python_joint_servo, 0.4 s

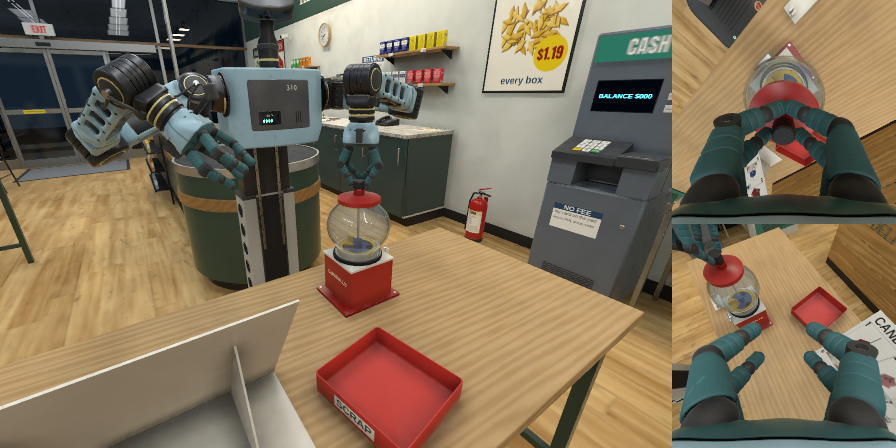R joints 32 63 -14 105 100 -77 54, 514 -260 386, 36 64 -68, 87 -49 0, 46, tips 19 -31 131, 19 31 131, -19 31 131, -19 -31 131. L joints 83 21 -76 90 -96 101 116, 476 41 319, 0 -1 -100, 67 74 -1, 0, tips 19 7 127, 19 -4 126, -19 -20 131, -19 19 131. Torso joints 772. Base. Camera 1100 -418 519, -78 49 -38, 53 85 -1
right.servo_j([0.564, 1.107, -0.243, 1.833, 1.748, -1.340, 0.950])
right.gripper.move(0.046)
right.move_thumb(0.019, -0.031, 0.131)
right.move_index(0.019, 0.031, 0.131)
right.move_middle(-0.019, 0.031, 0.131)
right.move_ring(-0.019, -0.031, 0.131)
left.servo_j([1.446, 0.372, -1.327, 1.578, -1.684, 1.760, 2.017])
left.gripper.move(0.000)
left.move_thumb(0.019, 0.007, 0.127)
left.move_index(0.019, -0.004, 0.126)
left.move_middle(-0.019, -0.020, 0.131)
left.move_ring(-0.019, 0.019, 0.131)
torso.move(0.772)
base.move(0.000, 0.000, 0.000)

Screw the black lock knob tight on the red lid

left.servo_j([1.475, 0.366, -1.358, 1.512, -1.672, 1.735, 1.008])
left.move_thumb(0.019, -0.002, 0.123)
left.move_index(0.019, 0.008, 0.119)
left.move_middle(-0.019, 0.008, 0.118)
left.move_ring(-0.019, -0.008, 0.118)
